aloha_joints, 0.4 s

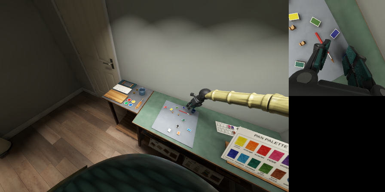R joints 98 34 54 88 95 43 14, 865 -159 98, 22 18 -96, 61 -79 -1, 42. Torso joints 772. Camera 126 30 825, 67 27 -69, 38 -93 0
[1.715, 0.593, 0.937, 1.532, 1.664, 0.753, 0.246, 0.38, 0.772]

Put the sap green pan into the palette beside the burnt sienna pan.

[1.707, 0.420, 0.913, 1.480, 1.589, 0.753, 0.653, 0.38, 0.772]
